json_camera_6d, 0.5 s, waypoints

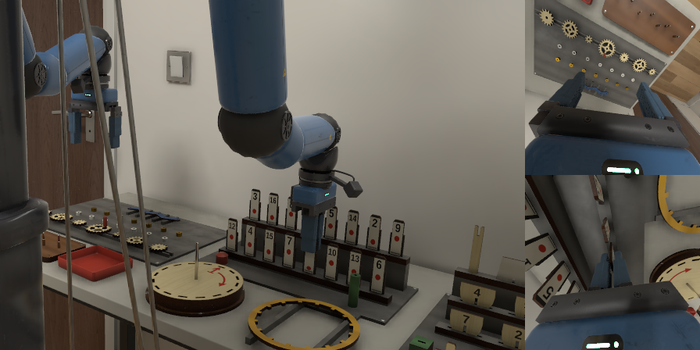R 96 138 1113, -6 97 22, -54 15 -83, 11. L -391 -80 1313, -6 97 22, -95 -12 29, 94. Base. Camera 455, 6 -97 -22
{"right": {"position": [0.096, 0.138, 1.113], "rotation": [0.837, 0.165, -0.522, -0.544, 0.152, -0.825], "gripper": 0.011}, "left": {"position": [-0.391, -0.080, 1.313], "rotation": [-0.305, 0.192, -0.933, -0.951, -0.119, 0.287], "gripper": 0.094}, "base": [0.000, 0.000, 0.000]}

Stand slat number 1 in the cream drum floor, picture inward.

{"right": {"position": [0.097, 0.129, 1.112], "rotation": [0.837, 0.165, -0.522, -0.545, 0.152, -0.825], "gripper": 0.000}, "left": {"position": [-0.391, -0.080, 1.313], "rotation": [-0.305, 0.192, -0.933, -0.951, -0.119, 0.287], "gripper": 0.094}, "base": [0.000, 0.000, 0.000]}
